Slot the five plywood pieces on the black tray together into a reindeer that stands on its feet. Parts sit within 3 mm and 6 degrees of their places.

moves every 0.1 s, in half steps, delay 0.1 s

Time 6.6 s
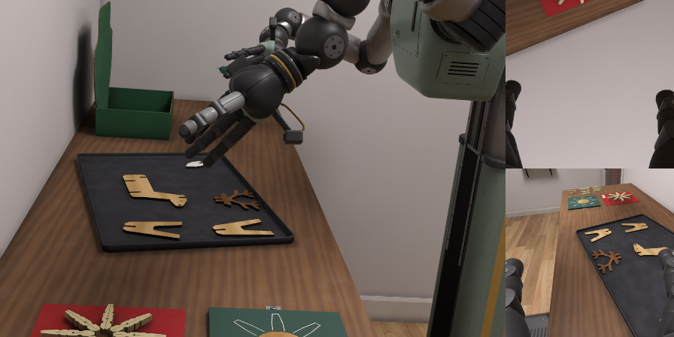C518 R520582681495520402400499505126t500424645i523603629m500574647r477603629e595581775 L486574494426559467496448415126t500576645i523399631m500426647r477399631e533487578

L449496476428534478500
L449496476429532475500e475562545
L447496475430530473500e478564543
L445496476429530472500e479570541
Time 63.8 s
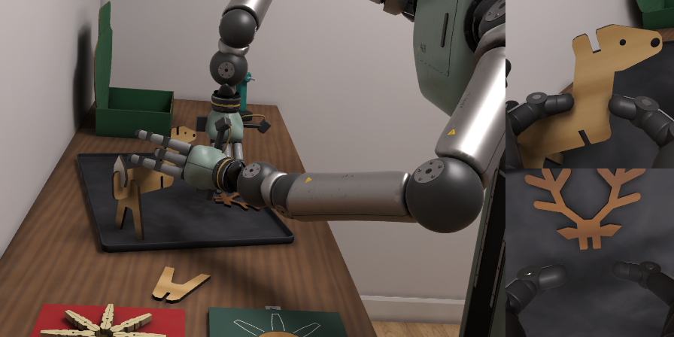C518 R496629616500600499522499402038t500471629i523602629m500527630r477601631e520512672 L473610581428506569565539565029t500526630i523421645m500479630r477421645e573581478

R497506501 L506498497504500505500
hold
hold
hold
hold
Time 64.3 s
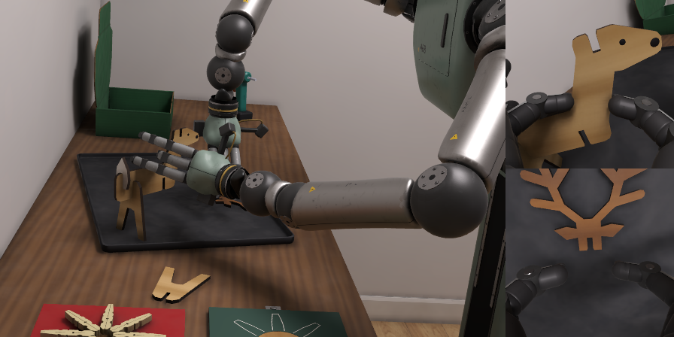C518 R495631615500600500522500403038t500471629i523602629m500527630r477601631e519514671 L474610580428502569564539566029t500526630i523421645m500479631r477421645e575583479

hold
L499498502
hold
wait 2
R503488502 L502502504498500499500
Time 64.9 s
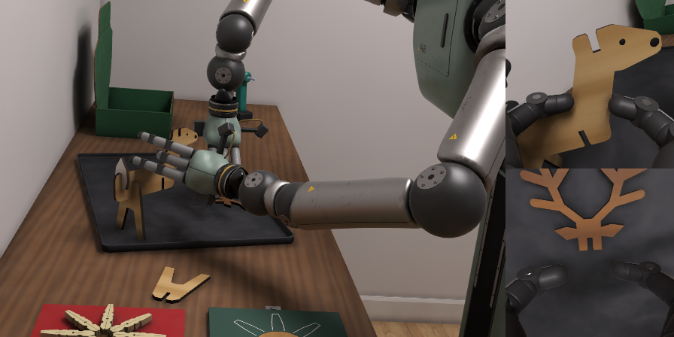C518 R495631615500600500522500403038t500471629i523602629m500527630r477601631e519514671 L473610580428502569564539566029t500526630i523421645m500479631r477421645e575583479

R504474505 L501506503
R508462507 L496502507494502494500
R509456508 L493498512492502491500
R514456508 L489492515488500489500
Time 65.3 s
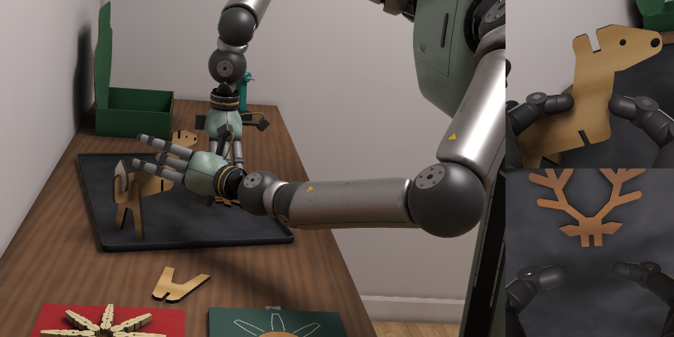C518 R496626616500600500522500403038t500471629i523602629m500527630r477601631e520511672 L473611581428505569566539565029t500526630i523421645m500479630r477421645e574582479

R518456505 L487494515486500485500
R520456505 L482492520483500481500
R523458504e513470510 L480492523481500478500e454466508
R526458503 L479494525479500477500e446464515
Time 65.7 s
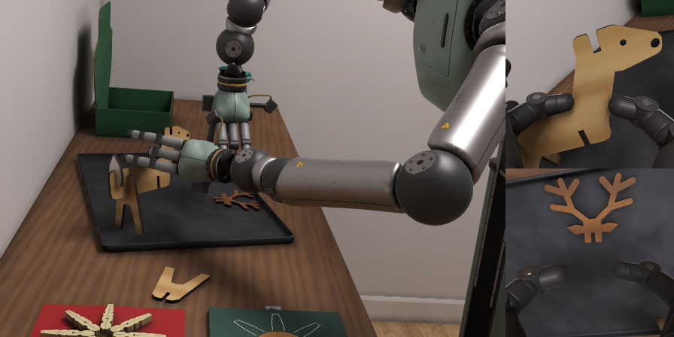C518 R499617617500600500522500403038t500471629i523602629m500527630r477601631e523506676 L469610584430520568570538561029t500526630i523421645m500479630r477421645e569578479

R525458505 L477496524479500477500e443464523
R523460504 L476498526478500474500
R521466503 L476500526478500474500t500488493m500517492
R520472502 L476502526477500476500
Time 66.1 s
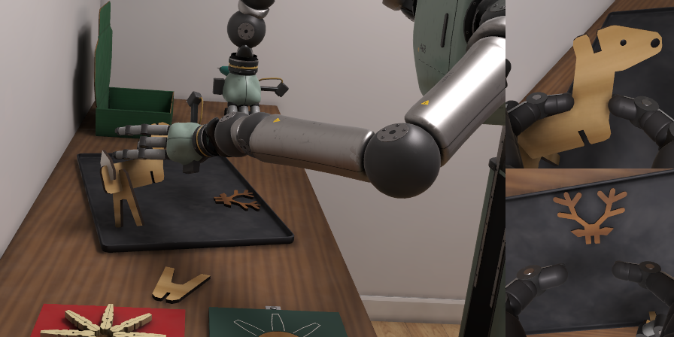C518 R504608618500600500523500403038t500471629i523602629m500527630r477601631e526499679 L464610589435542563576534556029t500526630i523421645m500479630r477421645e557570484

R515478502 L476502526477502476500
R510488503 L475500525477502476500
L477496524477500476500
L482486520479500477500
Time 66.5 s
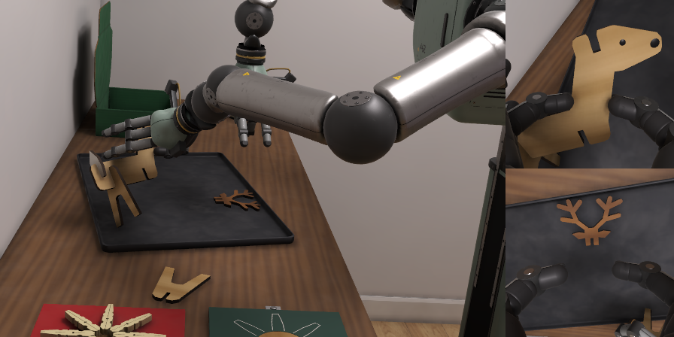C518 R507603618500600500523500403038t500471629i523602629m500527630r477601631e527497681 L458611594445563555582528550029t500525630i523421645m500478631r477421645e544563495

L487470515484502479500
R503498499 L499450506494502483500
L512438495503504486500
L520446486512506484500
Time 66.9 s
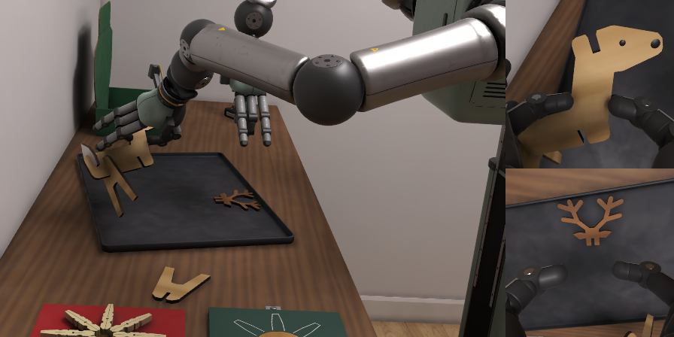C518 R507603618500600500523500403038t500471629i523602629m500527630r477601631e527497681 L455606597456576548586520547029t500525630i523421645m500478631r477421645e534553506

L524462482516510479500e502480485
L527474481518512476500
L528480479516510475500
L529484482516510475500
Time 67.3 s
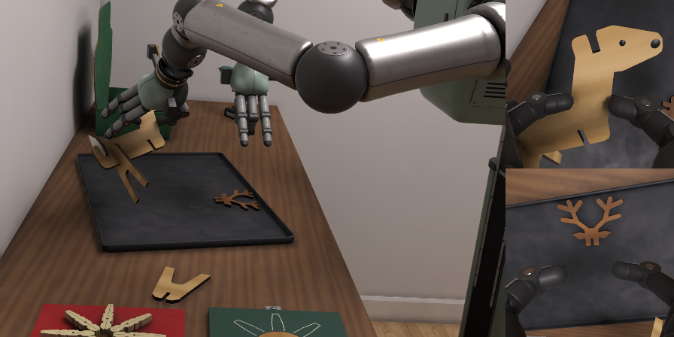C518 R507603618500600500523500403038t500471629i523602629m500527630r477601631e527497681 L460597594471576559590501543029t500525630i523421645m500478631r477421645e535549502

L530486483516510475500
L529490482516510477500
L529490482515510478500
L529490482511510481500
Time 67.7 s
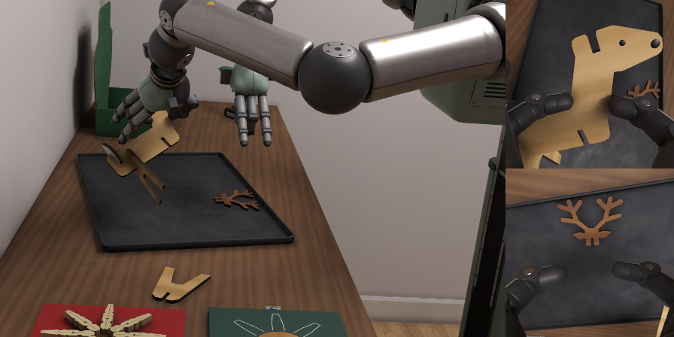C518 R507603618500600500523500403038t500471629i523602629m500527630r477601631e527497681 L466594590489571569591480535029t500525630i523421645m500478631r477421645e536549501

L529490482510508483500
L528490483509506484500
L527492485507506488500
L525492489506506490500e498488496
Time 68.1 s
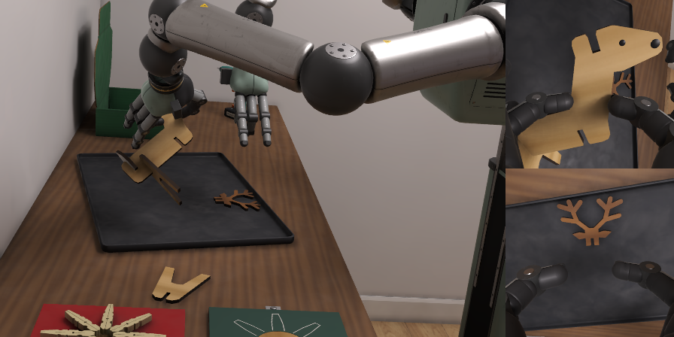C518 R507603618500600500523500403038t500471629i523602629m500527630r477601631e527497681 L472592587503566575589465528029t500525630i523421645m500478631r477421645e536549499

L519492490503504490500
L512494495
L507498499501502498500
hold
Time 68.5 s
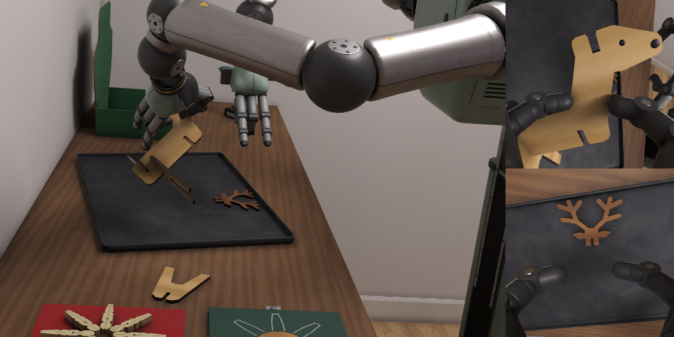C518 R507603618500600500523500403038t500471629i523602629m500527630r477601631e527497681 L476591585509563577588458524029t500525630i523421645m500478631r477421645e537547498

L502498501500500500500
hold
hold
R503498499 L504500500
R504498498
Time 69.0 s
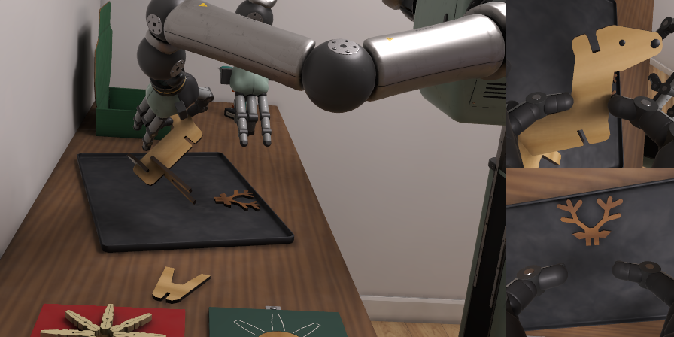C518 R507603618500600500523500403038t500471629i523602629m500527630r477601631e527497681 L476591585509563577588458524029t500525630i523421645m500478631r477421645e537547498

hold
hold
hold
B500503500
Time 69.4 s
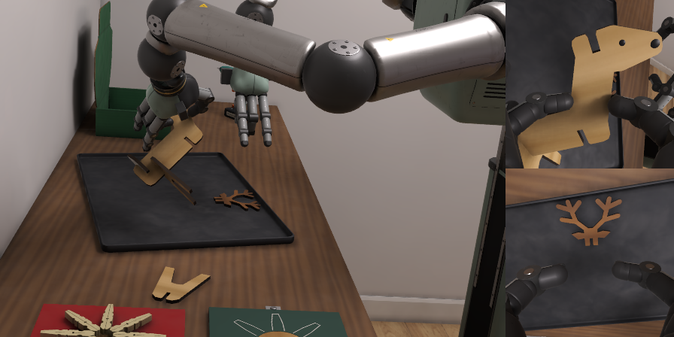C518 R507603617500600500523500403038t500471629i523602629m500527630r477601631e527497680 L476591584509563577588458524029t500525630i523421645m500478631r477421645e537548498

B500514500
L504498498 B500528500
B500542499
B500553499
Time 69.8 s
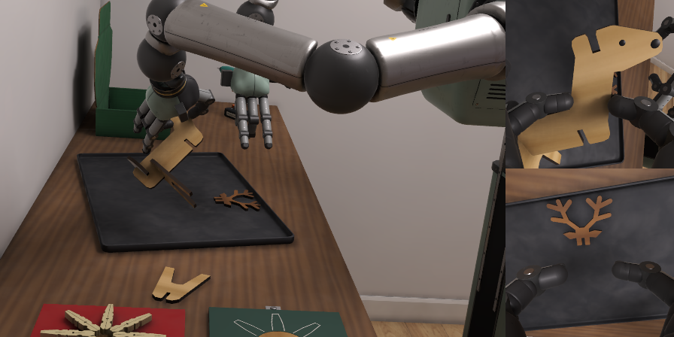C518 R508603611500600499522499403038t500471629i523602629m500527630r477601631e528497675 L477591578510563577588458524029t500525630i523421645m500478631r477421645e537548492

B500558499
B500560499
B501557499
B501549499
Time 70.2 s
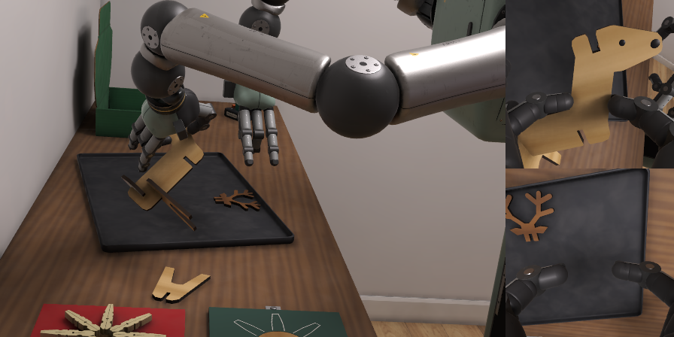C518 R510603584500600500522500402038t500471629i523602629m500527630r477601631e530497650 L478591551510563577588458523029t500525630i523421645m500478631r477421645e539548468

B500539499
B500526500
B500513500
hold
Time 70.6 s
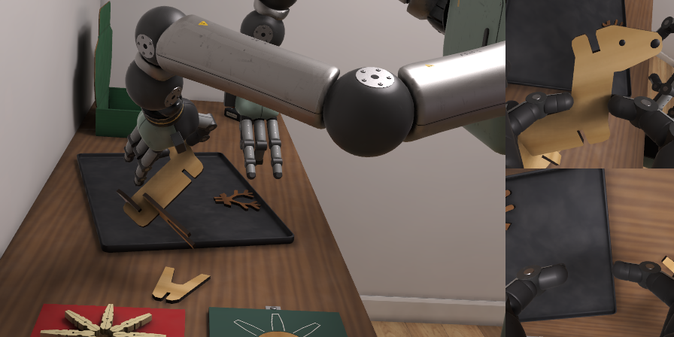C518 R510603569500600500522500402038t500471629i523602629m500527630r477601631e531497633 L479591536510562577588458523029t500525630i523421645m500478631r477421645e539548451

hold
hold
hold
hold
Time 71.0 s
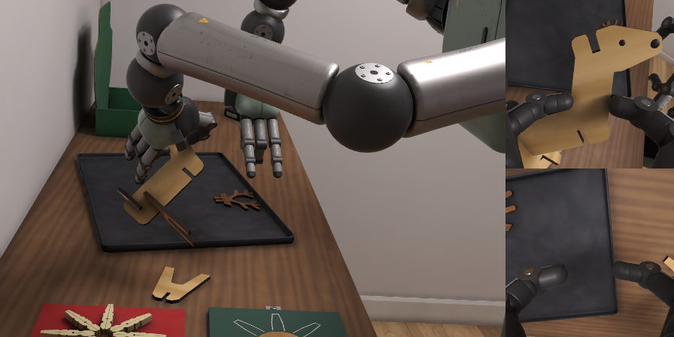C518 R510603571500600500522500402038t500471629i523602629m500527630r477601631e531497633 L479591538510563577588458523029t500525630i523421645m500478631r477421645e539548450

hold
hold
hold
hold
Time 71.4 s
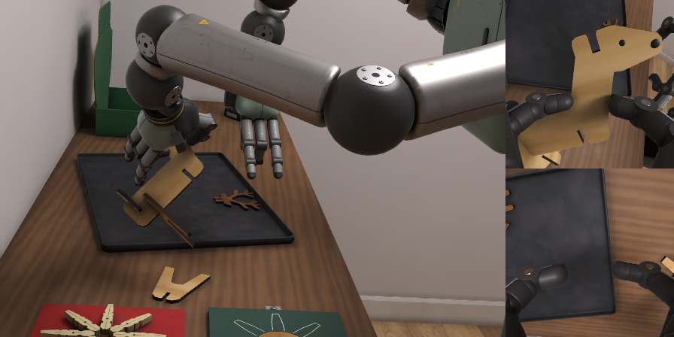C518 R510603570500600500522500402038t500471629i523602629m500527630r477601631e531497632 L479591537510563577588458523029t500525630i523421645m500478631r477421645e540548450

hold
hold
R496504491500496500500t500501500m500499500r500502498 L502498492
R488510480500492500500t500504500m500496500 L500498484500498500500e502488492
R477516467500486500500t500503499i500499501m500496499r500501499 L498498474e506482485
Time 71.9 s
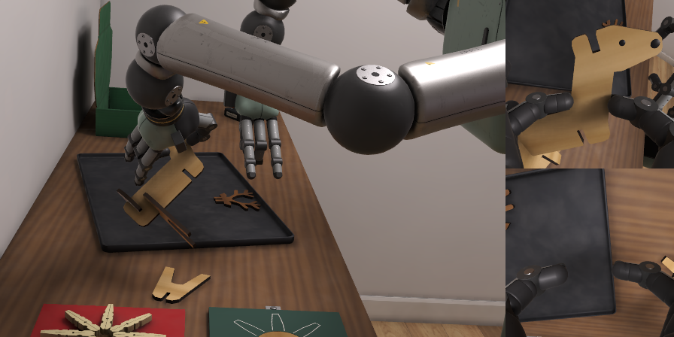C518 R510604569500600500523500403038t500471629i523602629m500527630r477601631e531497632 L479591536510563577588458523029t500525630i523421645m500478631r477421645e540548450

R471518457500478500500t500501500i500501500m500499500r500502498 L496498466499496502500e507488483
R461522446500466500500m500499500 L495498456497492501500e512494479
R456524439500454500500t500504498i500497503m500493497r500500499 L494498449497488501500e516496472
R455526434500444500500t500501500i500499500m500499501r500503498 L492496441497484501500
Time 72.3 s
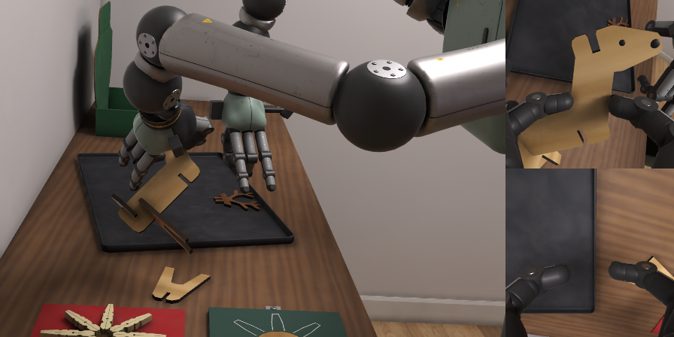C518 R503608560501600500539500408033t500474629i523603629m500524630r477600632e527499621 L478591529507563577587458527029t500525630i523421645m500478631r477421645e542545445

R454526431499438502500t500501499m500498500 L491496433497482501500
R454528435499436502500t500500501m500503502r500503498 L492498432497482501500
R454528438497436501500i500504496r500504497 L491498431497480501500
R459530445500438500500i500504496r500502498 L491498438500480500500
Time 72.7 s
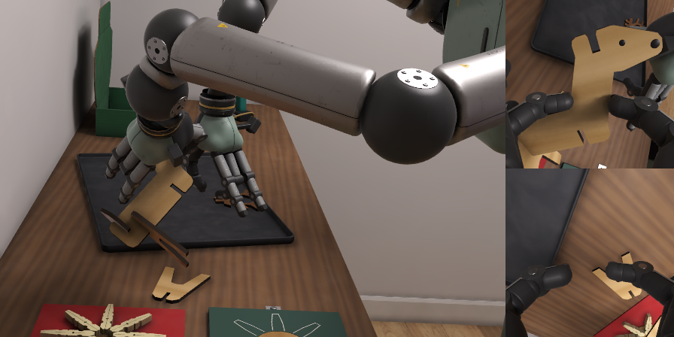C518 R492614545500600500575500434029t500475629i523599633m500521630r477600631e525504602 L475591515497565576583459538029t500525630i523421645m500478631r477421645e548546436

R462530449500442500500e499550428 L493498443500484500500
R468534455499448502500r500501499e496564445 L494498449497488501500
R475538463497454501500e498562453 L495498456497490501500
R481540473499464502500i500504496r500503497e501560457 L494496465500492500500
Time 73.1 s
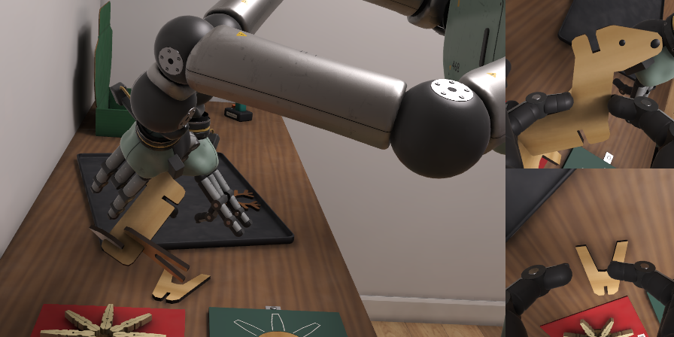C518 R484622534501600500596500472030t500475629i523598633m500523631r477601631e524513588 L473591501487565575578460549029t500525630i523421645m500478631r477421645e555546429

R486538481499474502500e502556464 L496498470500494500500
R492532489500484500500e501546473 L498498478
R497522494499490502500i500504496e506534481 L501498487
R500512500
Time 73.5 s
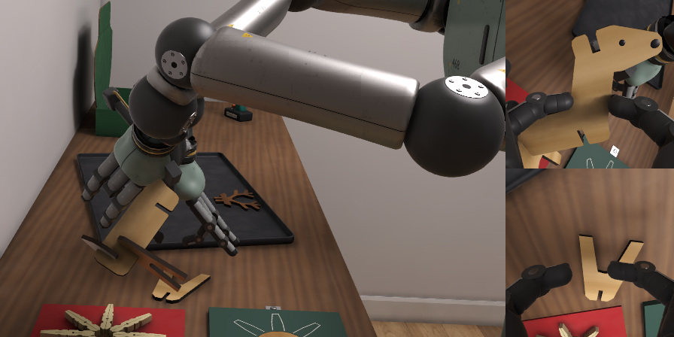C518 R480630529501600500600499493030t500475629i523598633m500523631r477601631e525524580 L472591494484565574575460552029t500525630i523421645m500478631r477421645e557545427

L502496501
hold
Ri500504496 L503498502
Ri500506494
